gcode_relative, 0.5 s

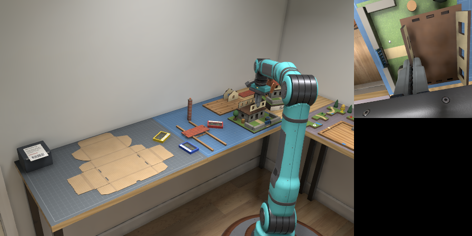R 540 -363 112, 0 0 -100, 100 0 0, 3. Base. Camera -553 1078 942, 69 -55 -47, -61 -79 3

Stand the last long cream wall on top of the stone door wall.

G91 G1 X-0.4 Y-1.0 Z-4.6 A0.0 B0.0 C0.0 S0.1
